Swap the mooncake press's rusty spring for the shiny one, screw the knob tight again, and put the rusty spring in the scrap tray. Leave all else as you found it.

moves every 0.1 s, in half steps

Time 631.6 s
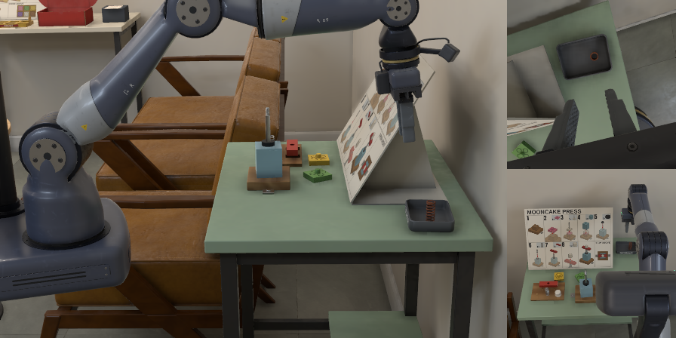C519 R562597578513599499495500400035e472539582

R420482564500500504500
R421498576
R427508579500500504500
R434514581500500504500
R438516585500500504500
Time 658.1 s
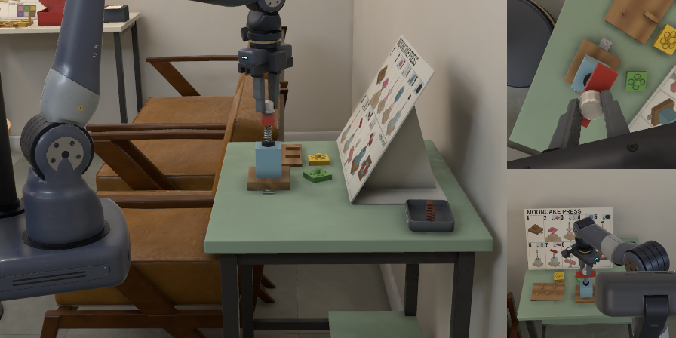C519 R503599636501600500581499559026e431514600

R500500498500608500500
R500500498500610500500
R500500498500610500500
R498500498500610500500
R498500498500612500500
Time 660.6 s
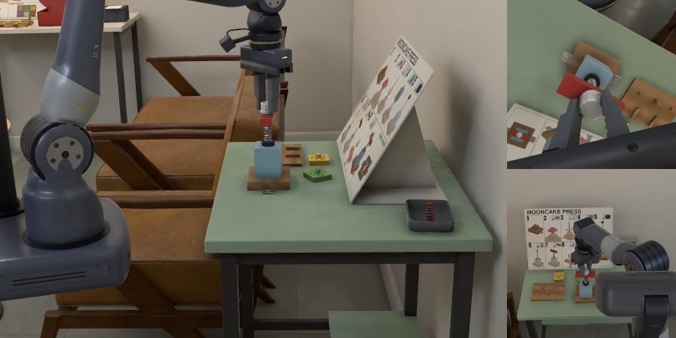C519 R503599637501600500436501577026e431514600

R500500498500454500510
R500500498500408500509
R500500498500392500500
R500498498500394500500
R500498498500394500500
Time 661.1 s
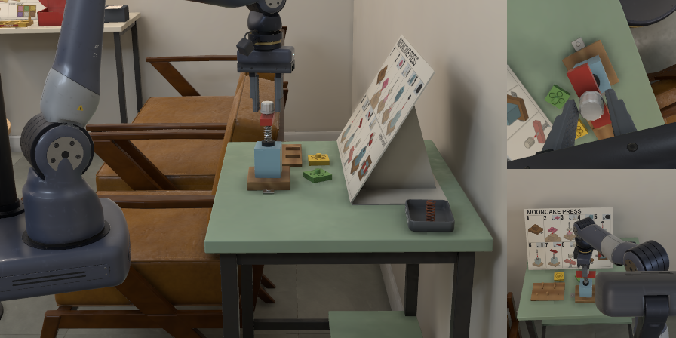C519 R503600636501600500401501513035e431515600

R500498498500392500500
R498500500500392500500
R498500500500392500500
R500498498500392500500
R500498498500392500500
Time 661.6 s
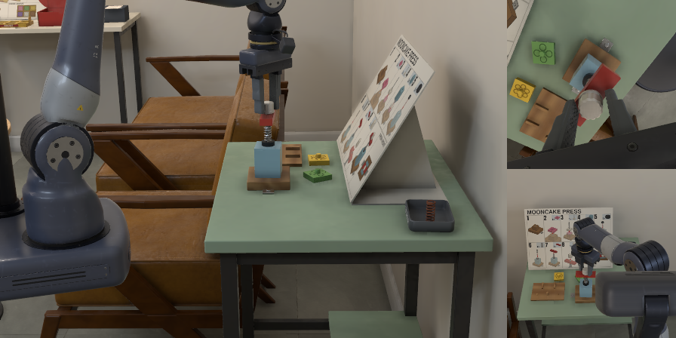C519 R503600636501600500438501421035e431515600

R500498498500392500500
R500500498500392500500
R500500498500392500500
R498500498500390500500
R498498500500390500500
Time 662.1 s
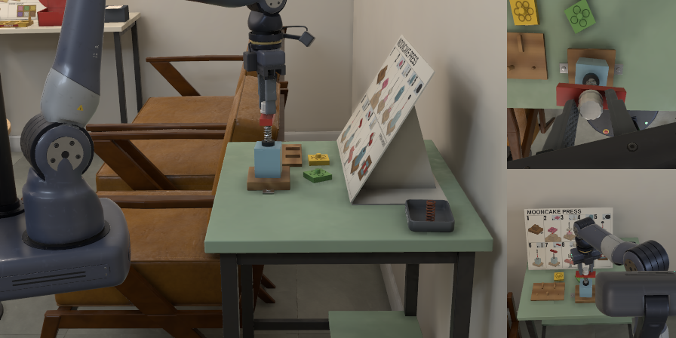C519 R504600636501600500526500403035e431515600

R500498500500392500500
R500498498500392500500
R500500498500392500500
R498500498500392500500
R498498498500392498500
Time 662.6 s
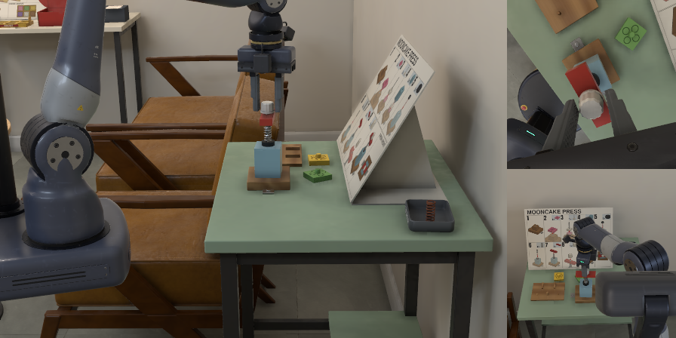C519 R503600637501600500598499482035e431515600

R500498498500390498500
R500498498500392500500
R500500500500392500500
R500500498500392500500
R498498498500390500500
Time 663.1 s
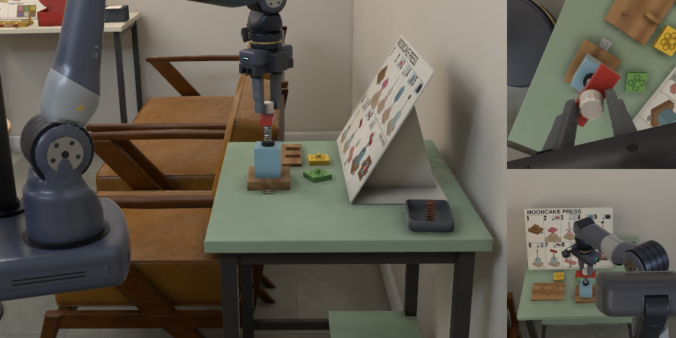C519 R504600637501600500566499575035e431515600

R498498498500390500500
R500498498500392500500
R500500498500406500487
R500500498500484500500
R498500500500564500500
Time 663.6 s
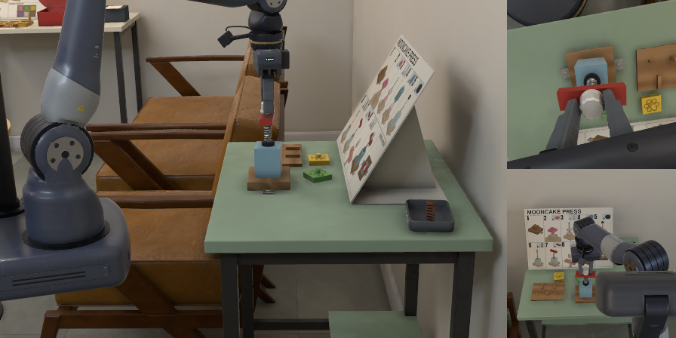C519 R504600636501600500497500600027e431515600

R498498500500602500500
R498498498500610500500
R500498498500610500495
R500498498500608500500
R500498498500608500500
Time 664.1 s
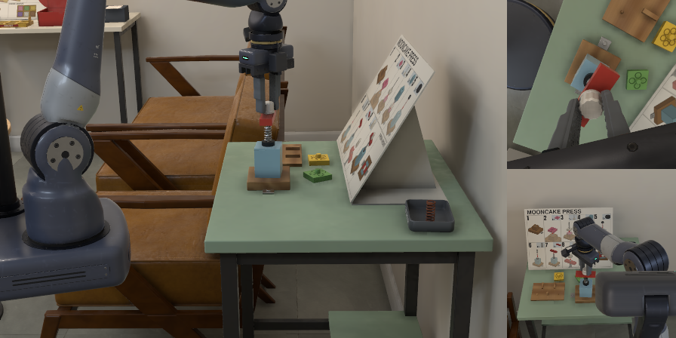C519 R504600637501600500577499564027e432515600

R498498498500610498500
R498498498500610498500
R500498498500608500500
R500498498500608500500
R500498498500608500500
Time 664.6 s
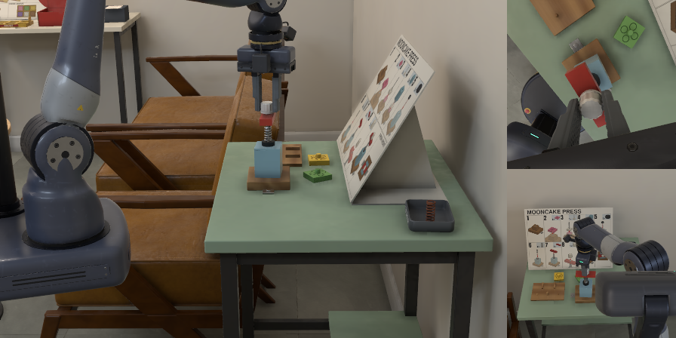C519 R503600637501600501591499458027e431515600

R500498498500608500500
R500498498500610500500
R500498498500610500500
R498498498500608500500
R498498498500608500500
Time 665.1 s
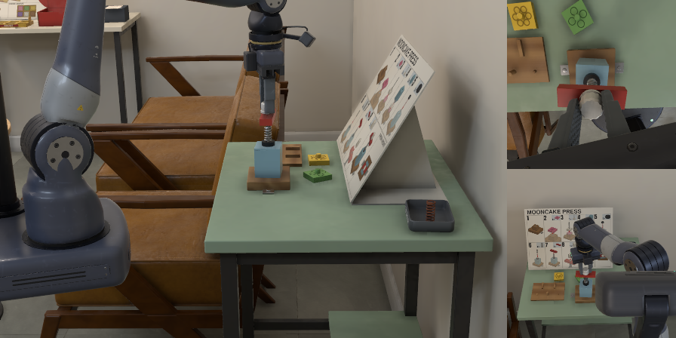C519 R504600637501600501520501402027e431515600

R498498498500608500500
R500498498500608500500
R500498498500608502500
R498498498500608502500
R498500498500610500500
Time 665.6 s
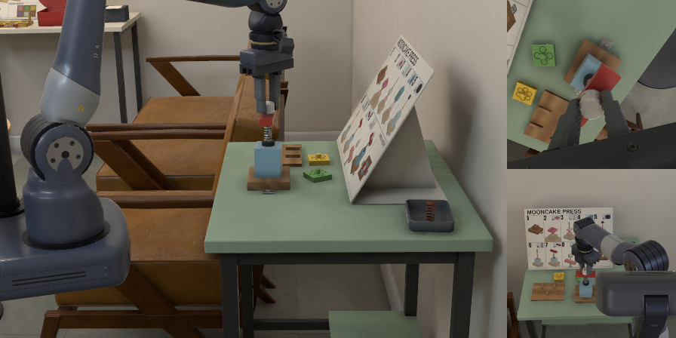C519 R504600637501600501420501439027e431515600

R498500498500610500500
R498498498500610500500
R498498498500608500500
R498498498500608502500
R498498498500608502500
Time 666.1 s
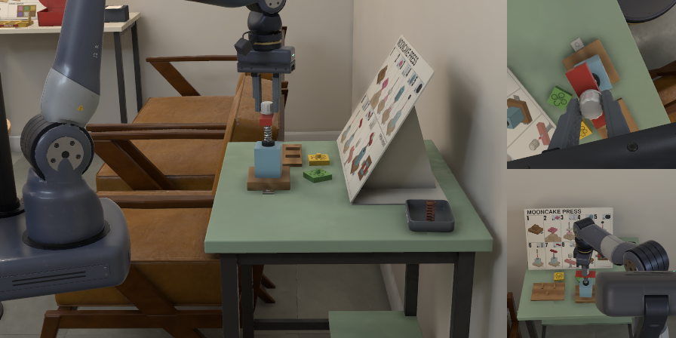C519 R504600637501600500407501538027e431515600

R498498498500600500500
R498498498500564500500
hold
hold
hold
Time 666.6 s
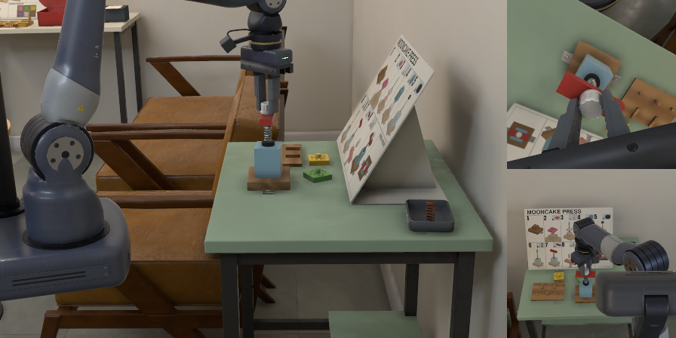C519 R504600637501600500436501577027e431515600

R500498498500454500510
R500498498500408500508
R498498498500392500500
R498500498500392500500
R500500498500392500500
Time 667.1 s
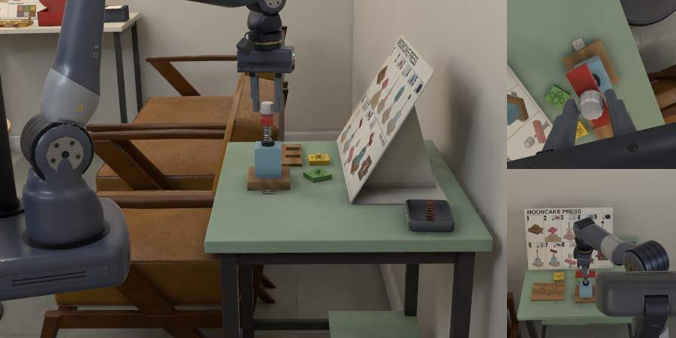C519 R503600636501600500403501522035e431515600

R500500498500392500500
R500498498500392500500
R498498500500390500500
R498498500500392500500
R500500498500392500500
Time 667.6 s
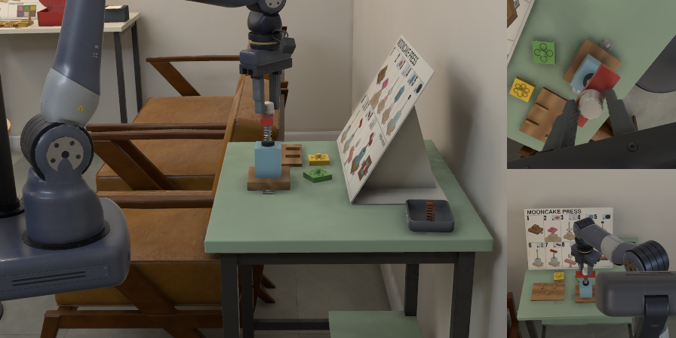C519 R503600637501600500439501421035e431515600

R500500498500392500500
R500498498500392500500
R498498498500392500500
R500500498500392500500
R500500498500390500500
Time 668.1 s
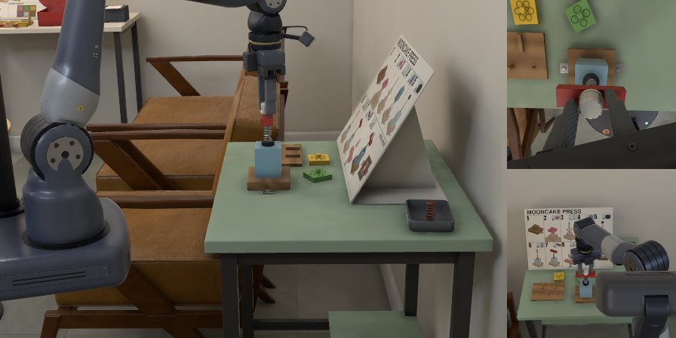C519 R503600636501600501536500407035e431515600

R500498498500392500500
R498498498500392500500
R498500498500394498500
R500500498500392498500
R500498500500390500500
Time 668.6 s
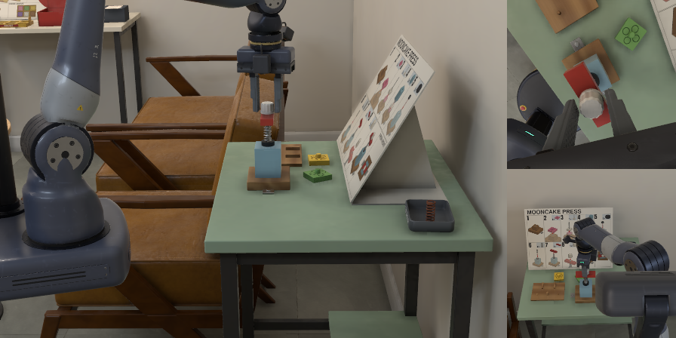C519 R503600636501600501596499473035e431515600

R500498500500394500500
R498500498500394500500
R498500498500392500500
R500498498500390498500
R500498498500390498500
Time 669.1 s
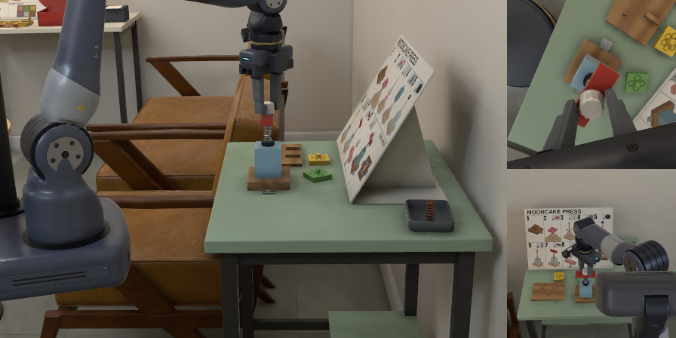C519 R504600637501600501565499576035e431515600

R498498498500392500500
R500500498500394500500
R500500498500408500487
R498500498500482500500
R498498500500564500500
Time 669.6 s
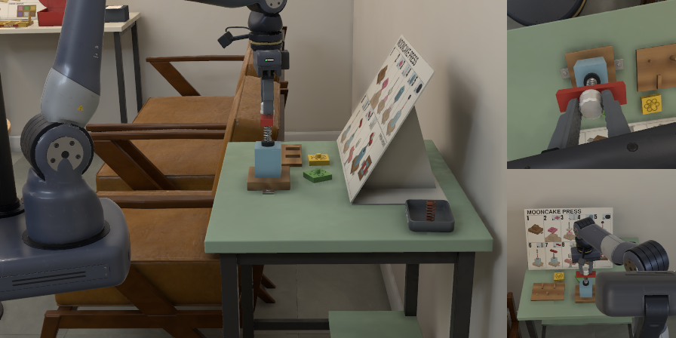C519 R504600636501600500492500600027e431515600

R500498500500602500500
R500498498500606500500
R500498498500608500500
R498498498500608500500
R498498498500610500500
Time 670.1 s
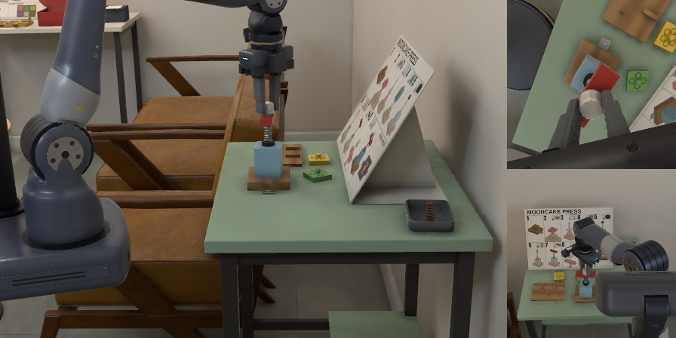C519 R504600637501600500583499556027e432515600

R500498498500610500500
R500498498500610500500
R500498498500610500500
R498498498500608500500
R498498498500608500500
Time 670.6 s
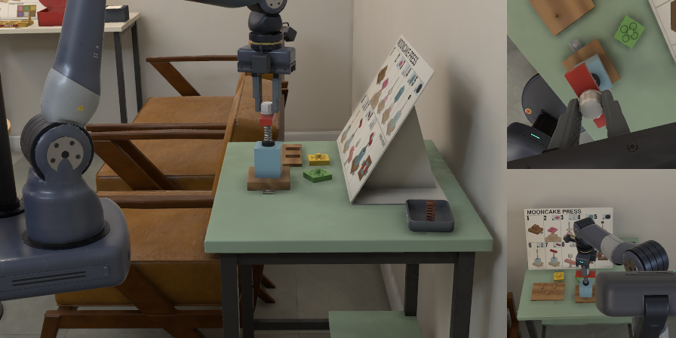C519 R504600637501600501591499458027e431515600

R500498498500608500500
R500498498500608500500
R500498498500608500500
R498498498500608500500
R498498498500610500500
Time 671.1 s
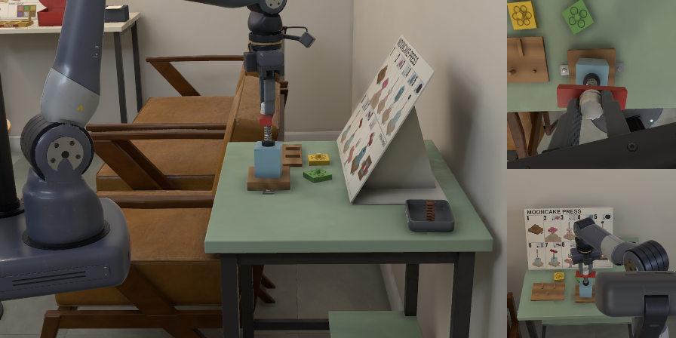C519 R504600637501600501510501401027e431515600

R498498498500608500500
R500498498500606502500
R500498498500608502500
R498498498500608500500
R498498498500610500500
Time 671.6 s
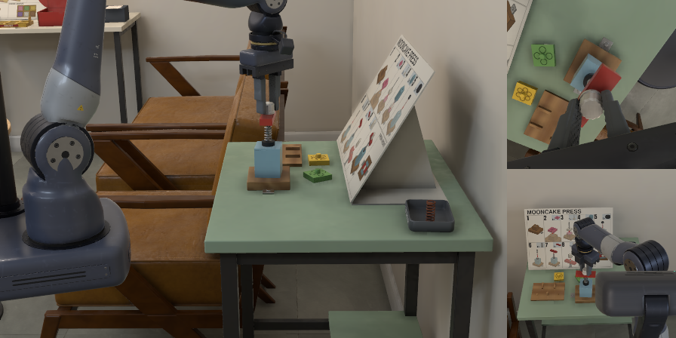C519 R504600637501600501420501439027e431515600

R498498498500610500500
R498498498500608502500
R498498498500608500500
R498498498500608500500
R498498498500606500500
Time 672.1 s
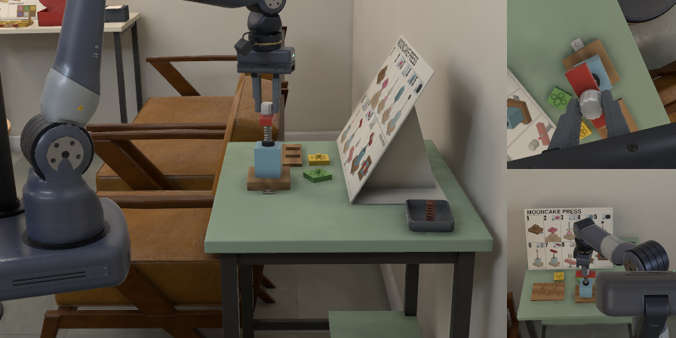C519 R504600637502600500404501528027e431515600

R500498498500602502500
R500498498500562502500
R498498498500522500500
hold
hold
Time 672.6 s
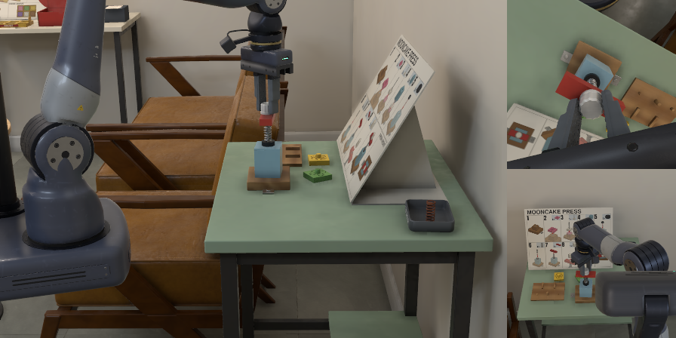C519 R504600637501600500436501577027e431515600

R500498498500454500510
R500498498500408500508
R498498498500394500500
R498500498500394500500
R500500498500392500500
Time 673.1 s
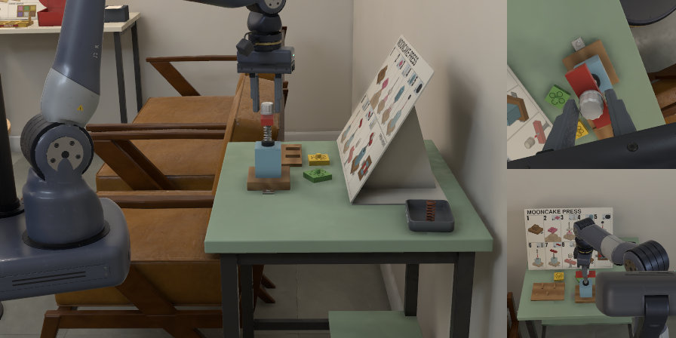C519 R503600636501600500401501513035e431515600

R500500498500390500500
R500498498500392500500
R498498498500390500500
R498498500500392500500
R500500500500392500500
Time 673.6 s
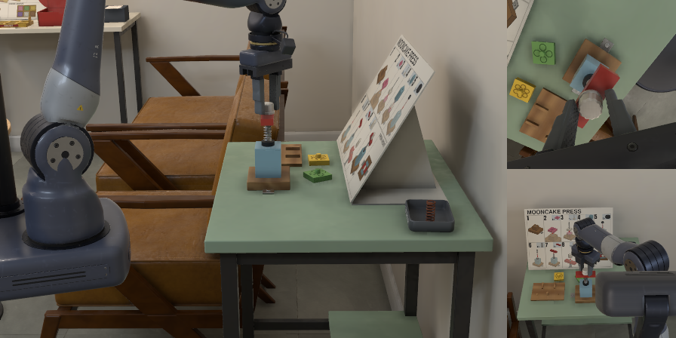C519 R503600637501600501438501421035e431515600

R500500498500392500500
R500500498500392500500
R498498498500392500500
R500498498500392500500
R500498498500390500500
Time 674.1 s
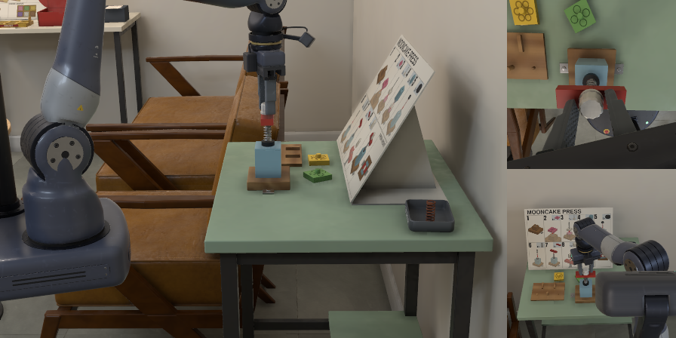C519 R503600636501600501536500407035e431515600

R500500498500392498500
R498500498500392498500
R498498498500392500500
R500498500500390500500
R500500500500392500500
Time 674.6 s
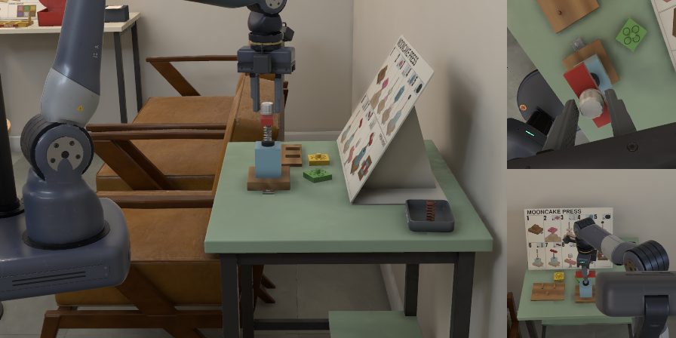C519 R504600637501600501599499484035e431515600

R498500498500394500500
R498498498500392500500
R500498498500392498500
R500500498500392498500
R500500498500392500500
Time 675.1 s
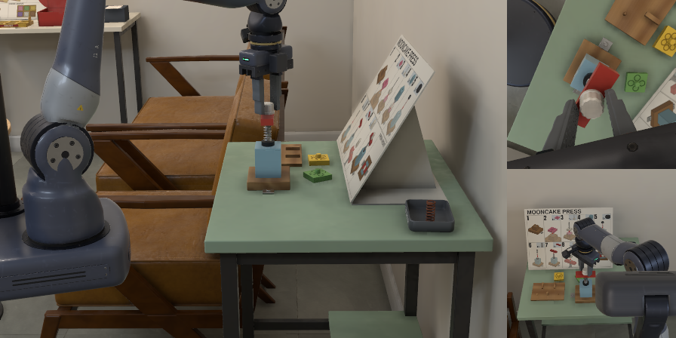C519 R504600636501600501573499569035e431515600

R500498498500392500500
R500498498500392500500
R498498498500406500487
R498500500500482500500
R498500500500564500500
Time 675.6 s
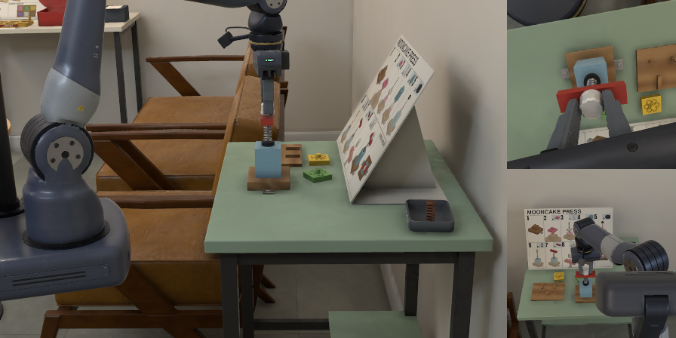C519 R503600637501600500497500600027e432515600

R500500498500602500500
R500500498500610500500
R500500498500610500500
R500500498500608500500
R500500498500608500500
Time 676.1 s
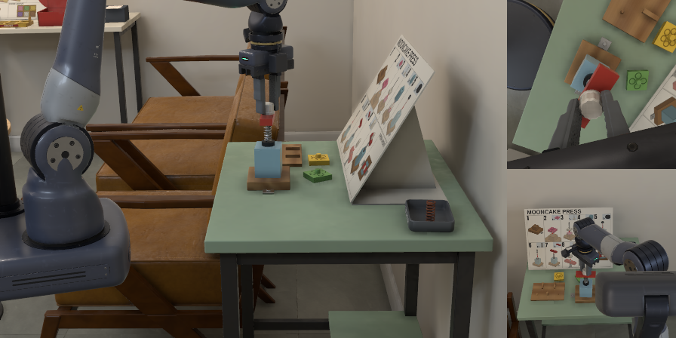C519 R504600637501600500583499556026e432515600

R500500498500610500500
R498500498500608500500
R498500498500608500500
R498500498500608500500
R500500498500608500500
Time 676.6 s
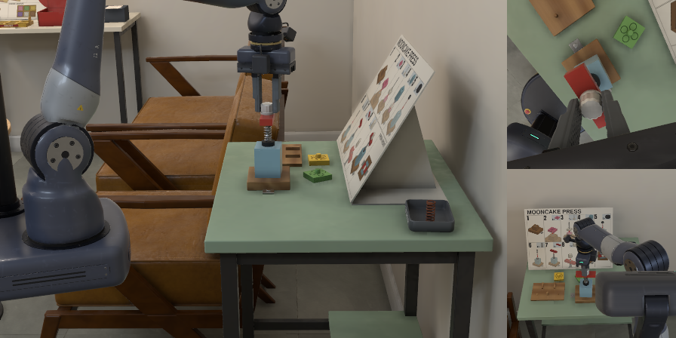C519 R503600637501600501591499458026e431515600

R500500498500608500500
R500500498500608500500
R498500498500608500500
R498500498500608500500
R498500498500610500500
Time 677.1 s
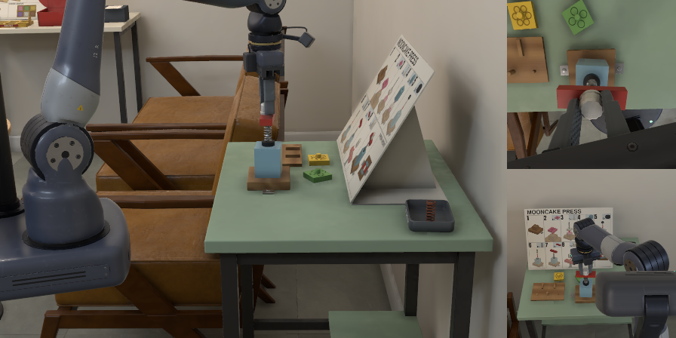C519 R504600637502600501511500401026e431515600

R500500498500610502500
R500500498500608502500
R498500498500608500500
R498500498500610500500
R498500498500608500500
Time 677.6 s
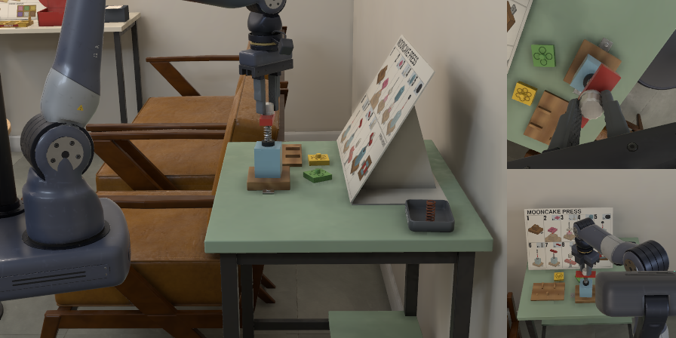C519 R504600637501600500420501440026e431515600

R498500498500610500500
R498500498500608500500
R500500498502608500500
R500500498502608500500
R500500498500608500500
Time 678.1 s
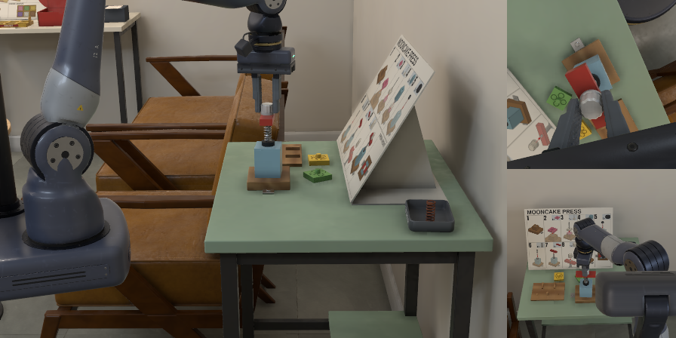C519 R503600636501600501407501537026e431515600

R500500500500602500500
R500500498500562500500
hold
hold
R498500498500500500500
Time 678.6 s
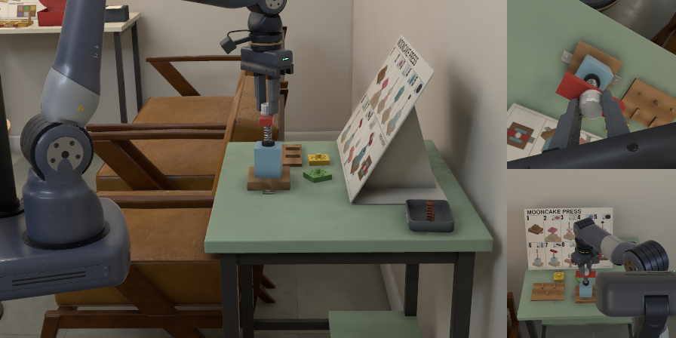C519 R504600636501600500435500576026e431515600

R498500498500494500510
R500500498500456500508
R500500498500414500500
R500498500500398500500
R498498500500396500500
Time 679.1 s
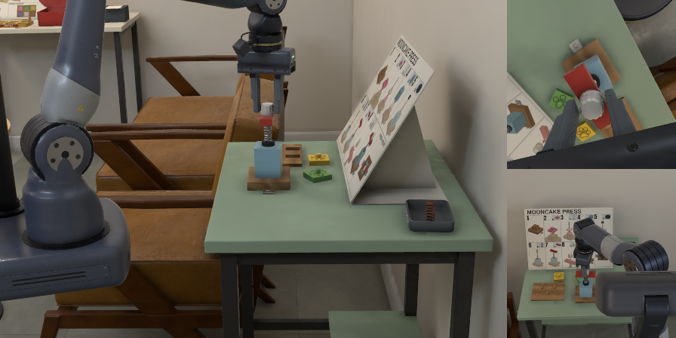C519 R504600637501600500403501524034e432515600

R498498498500394500500
R500498498500394500500
R500500498500394500500
R500500498500394500500
R500498498500394500500
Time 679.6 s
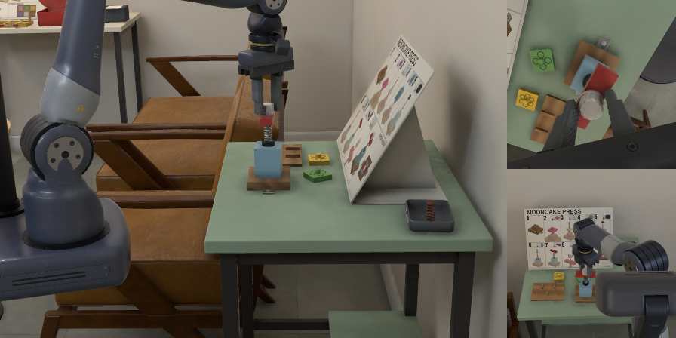C519 R504600636501600500428501430034e431515600

R500498498500394500500
R498500498500396500500
R498500500500394500500
R500498500500392500500
R500498498500394500500
